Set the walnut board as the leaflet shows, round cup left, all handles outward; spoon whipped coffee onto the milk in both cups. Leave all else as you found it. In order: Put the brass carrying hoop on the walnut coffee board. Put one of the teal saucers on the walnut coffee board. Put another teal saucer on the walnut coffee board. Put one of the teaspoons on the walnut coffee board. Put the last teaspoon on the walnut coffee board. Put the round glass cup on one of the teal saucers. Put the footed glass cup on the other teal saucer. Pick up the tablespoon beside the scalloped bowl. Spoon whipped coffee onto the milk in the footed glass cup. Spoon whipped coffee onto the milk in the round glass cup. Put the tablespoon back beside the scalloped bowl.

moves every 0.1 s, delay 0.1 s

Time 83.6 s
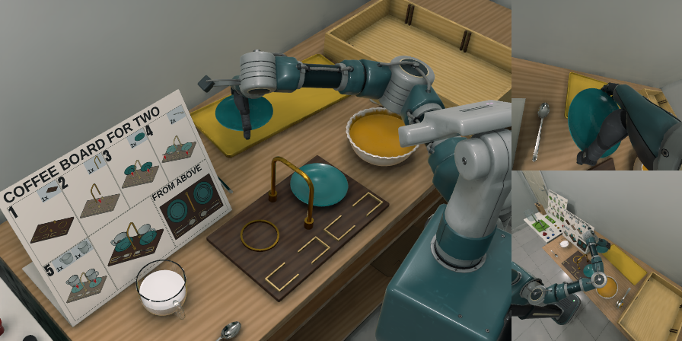C547 R491736512500600500482499598096t516478617i521620616m504616620r487614618l472608599e576707501

R496481443499492500500e489478496
R492483442499490500500e485469493
R488490442499489499500e483468491
R487497443499489499500e479478490
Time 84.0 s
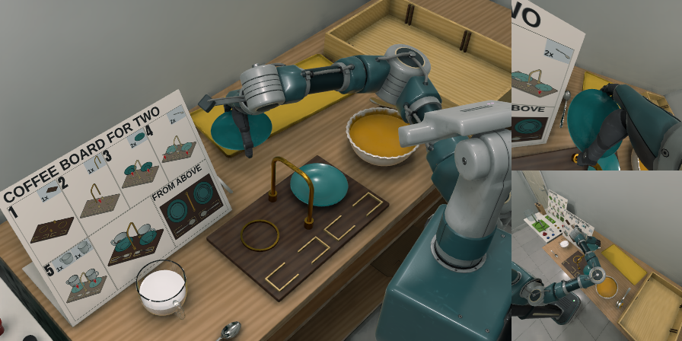C547 R489729492499600501472499596096t515477617i521619617m504615620r488614618l472608599e572699499

R492509445499488499500e480494492
R500519448500488500500e484506495
R510530455500490500500t499506502i498488505m500496501e491514499
R518536462499491500500e498518502
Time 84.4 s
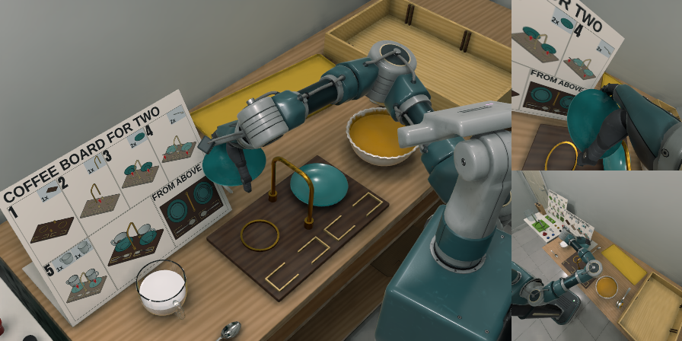C547 R486734468500600501455499589096t515477617i521619617m504615620r488614618l472608599e564694496

R523542468499493500500e503519504
R524544474500494500500
R520543481500496500500
R515539487
